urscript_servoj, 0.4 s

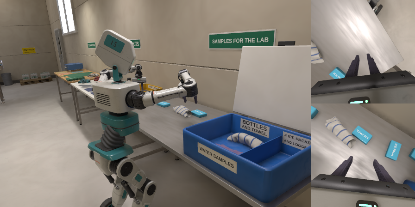R joints 104 49 -90 98 -95 79 38, 572 -223 188, 40 9 -91, 22 -98 0, 82. L joints 111 49 -101 83 -77 97 -99, 512 317 182, 0 0 -100, -74 68 0, 30. Torso joints 301. Base. Camera -794 -1277 687, 66 70 -28, 71 -70 -7
servoj([1.8080, 0.8487, -1.5777, 1.7108, -1.6495, 1.3814, 0.6609]) # right
rq_move(92) # right
servoj([1.9426, 0.8621, -1.7633, 1.4553, -1.3459, 1.6944, -1.7321]) # left
rq_move(195) # left
set_torso([0.301])
set_base([0.000, 0.000, 0.0000])

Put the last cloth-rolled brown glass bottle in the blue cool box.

servoj([1.7676, 0.6720, -1.6130, 1.5853, -1.7045, 1.2627, 0.4304]) # right
servoj([1.9429, 0.8624, -1.7629, 1.4544, -1.3449, 1.6949, -1.7330]) # left
set_base([0.000, 0.000, 0.0002])
